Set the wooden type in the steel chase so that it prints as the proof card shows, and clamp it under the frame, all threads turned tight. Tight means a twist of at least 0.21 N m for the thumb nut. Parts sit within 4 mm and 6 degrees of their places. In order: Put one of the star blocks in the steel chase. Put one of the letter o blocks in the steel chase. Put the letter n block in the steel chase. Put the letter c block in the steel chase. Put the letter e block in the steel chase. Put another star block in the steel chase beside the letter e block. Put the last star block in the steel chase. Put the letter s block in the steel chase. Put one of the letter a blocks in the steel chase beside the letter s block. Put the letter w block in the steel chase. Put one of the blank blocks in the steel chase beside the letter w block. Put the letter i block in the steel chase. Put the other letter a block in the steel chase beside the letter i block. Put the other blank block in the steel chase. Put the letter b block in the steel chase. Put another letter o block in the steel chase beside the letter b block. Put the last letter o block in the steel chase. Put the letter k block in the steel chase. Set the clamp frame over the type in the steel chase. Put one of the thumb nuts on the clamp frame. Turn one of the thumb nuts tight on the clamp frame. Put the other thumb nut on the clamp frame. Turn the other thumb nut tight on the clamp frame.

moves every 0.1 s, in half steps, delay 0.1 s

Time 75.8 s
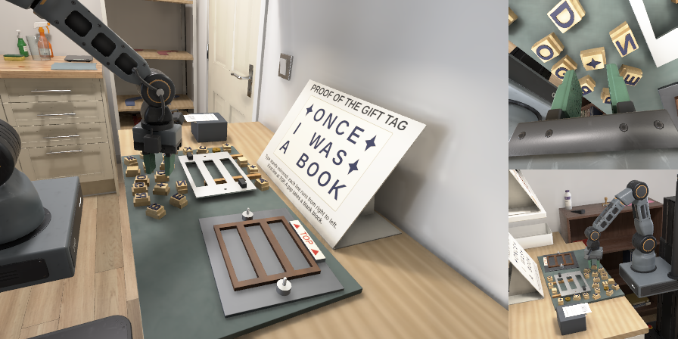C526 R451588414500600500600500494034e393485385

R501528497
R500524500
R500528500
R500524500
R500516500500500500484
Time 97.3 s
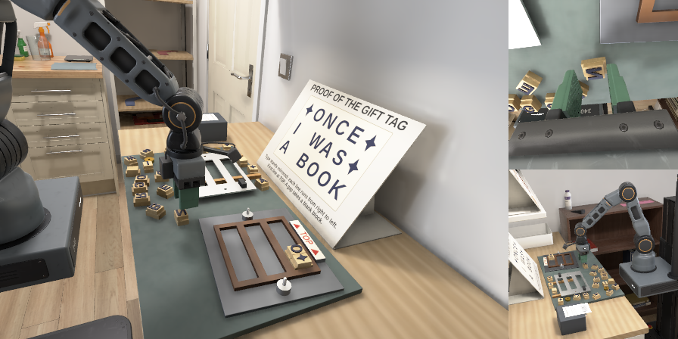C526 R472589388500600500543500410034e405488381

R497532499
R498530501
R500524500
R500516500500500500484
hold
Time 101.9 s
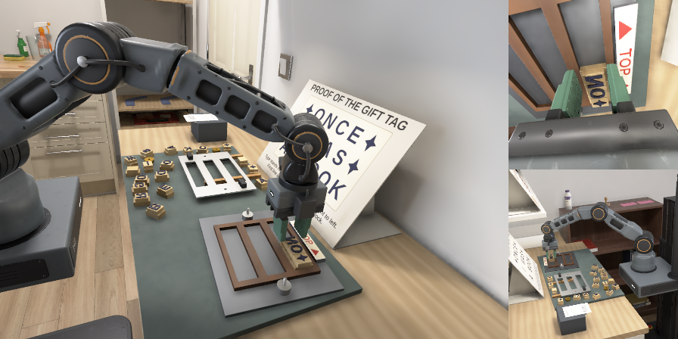C526 R525590370501600500595499531034e445517375

R463490572500508500500
R449490599500510500500
R440488616498512501500
R440490616501512502500
R439492614501512502500
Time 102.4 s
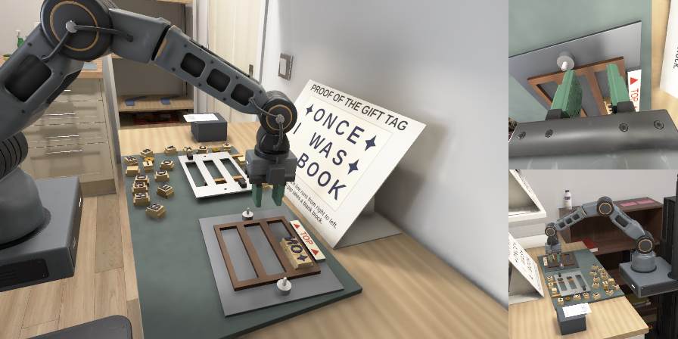C526 R513587394501600499597499522034e436507384

R439494614501512502500
R440494616500512500500
R441494617500512500500
R438494617501512502500
R438496617501510502500
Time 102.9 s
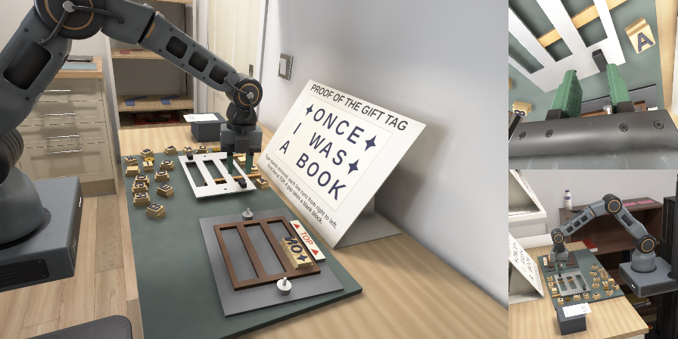C526 R495585428501600499600499510034e425500398

R440498616501510502500
R440498616501512502500
R440500616500512500500
R439500618502512499500
R440502616503512501500
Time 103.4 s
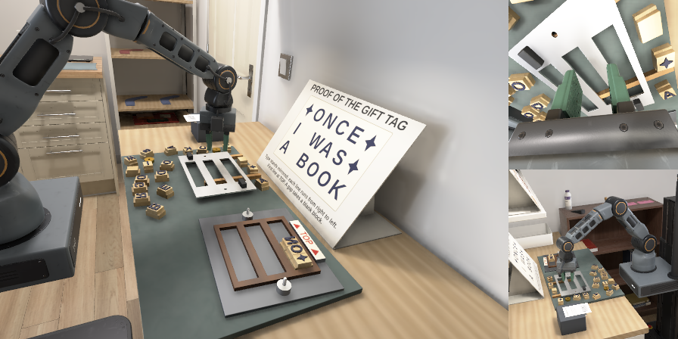C526 R479584460501600499600499499034e419502410

R445502608501510502500
R458504582501508502500
R472506555502506499500
R487514526
R497520506
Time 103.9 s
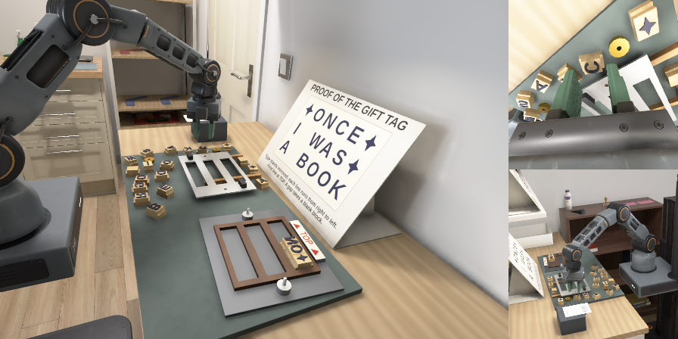C526 R468586479501600500600499492034e417506420

R500516500501500502500
hold
hold
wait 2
R499512498500496500500
R498524497500492500500
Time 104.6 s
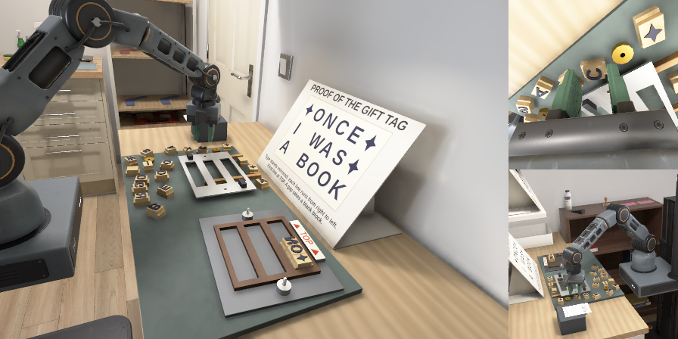C526 R468588479500600500600500493034e417507420

R498532497
R499530498500498500500
R500524500
R500516500500500500484
R500508500
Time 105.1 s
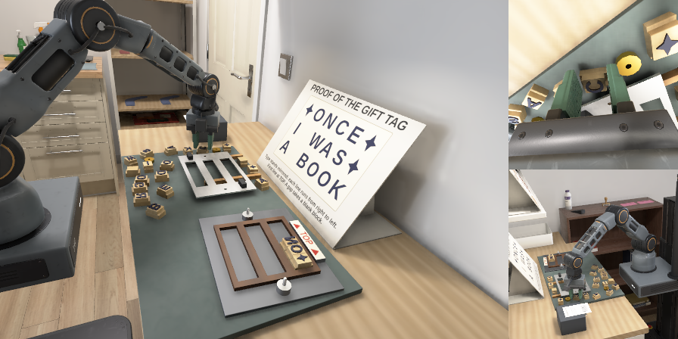C526 R468595479500600500600500496034e418509422

hold
hold
hold
hold
R500496500
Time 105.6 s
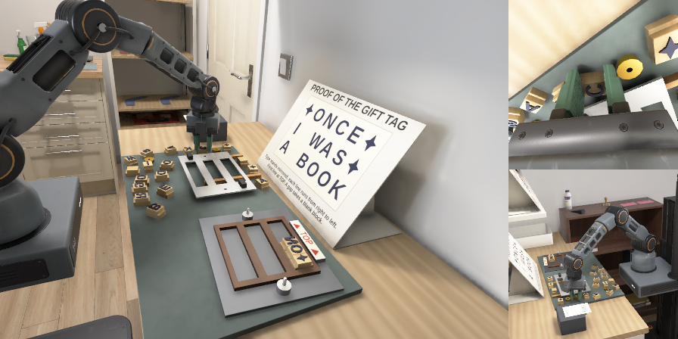C526 R468596479500600500600500496027e419509422

R500470500
R502446496
R511444480500498500500
R523460456500494500500
R543478422500492500500
